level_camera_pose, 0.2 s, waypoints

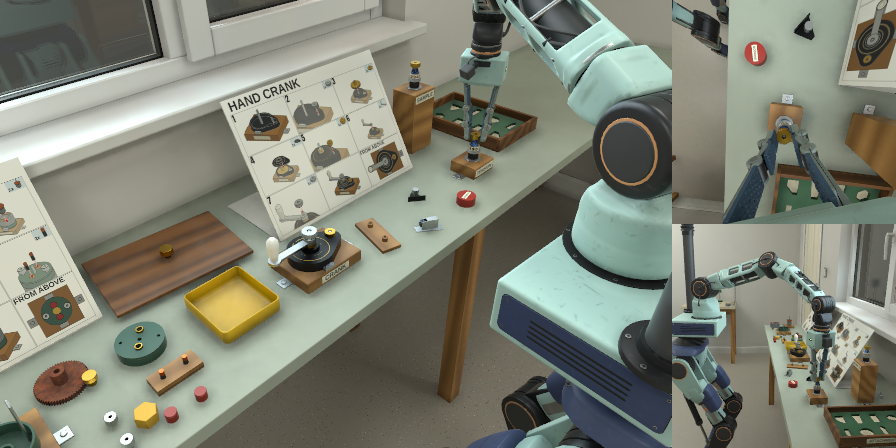R 313 573 1165, 1 100 -1, -92 1 39, 24. Camera 1418, -2 58 81, 100 3 0
R578643541501600499408501539024

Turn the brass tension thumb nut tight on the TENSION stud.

R578643541501600500416501554021
